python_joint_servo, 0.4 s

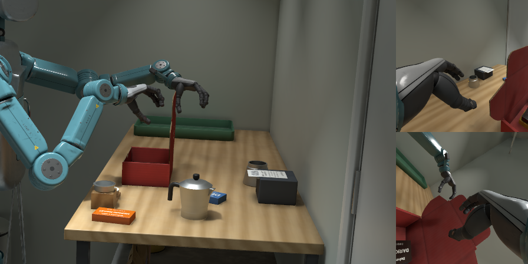R joints 37 16 -26 127 20 -63 0, 545 -58 221, 66 23 -72, 52 55 65, 58, tips 15 10 125, 22 83 125, 4 83 126. L joints 75 18 -26 45 86 -65 -19, 701 132 210, -1 -67 -74, -85 40 -35, 70, tips 15 -4 124, 21 -90 125, 4 -89 125. Torso joints 289. Base. Camera 297 -1983 548, 20 96 -19, 98 -19 6
right.servo_j([0.649, 0.279, -0.447, 2.218, 0.348, -1.108, -0.003])
right.gripper.move(0.058)
right.move_thumb(0.015, 0.010, 0.125)
right.move_index(0.022, 0.083, 0.125)
right.move_middle(0.004, 0.083, 0.126)
left.servo_j([1.318, 0.311, -0.446, 0.793, 1.496, -1.132, -0.324])
left.gripper.move(0.070)
left.move_thumb(0.015, -0.004, 0.124)
left.move_index(0.021, -0.090, 0.125)
left.move_middle(0.004, -0.089, 0.125)
torso.move(0.289)
base.move(0.000, 0.000, 0.000)

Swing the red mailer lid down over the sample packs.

right.servo_j([0.621, 0.176, -0.454, 2.271, 0.023, -1.084, 0.218])
right.move_thumb(0.015, 0.011, 0.125)
left.servo_j([1.318, 0.312, -0.446, 0.797, 1.495, -1.132, -0.321])
left.gripper.move(0.071)
left.move_index(0.021, -0.089, 0.126)
